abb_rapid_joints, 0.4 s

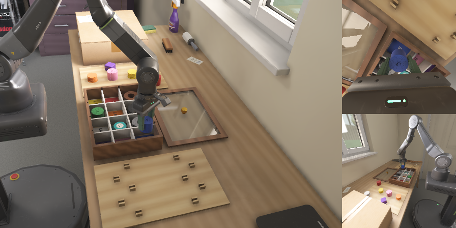R joints 17 50 86 0 44 35, 530 -210 108, 0 0 -100, -78 -62 0, 47. Torso joints 481. Base. Camera 290 -1059 853, 29 73 -62, 95 -31 8
MoveAbsJ [16.8,49.9,86.3,0.0,43.8,35.0], vmax, fine, tool0;
g_MoveTo 47.0;
Set_torso [480.8];
Set_base [0.0,0.0,0.0];

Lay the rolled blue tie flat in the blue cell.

MoveAbsJ [16.9,54.2,86.3,0.0,39.5,34.9], vmax, fine, tool0;
g_MoveTo 44.4;
Set_base [-0.2,-0.2,0.0];
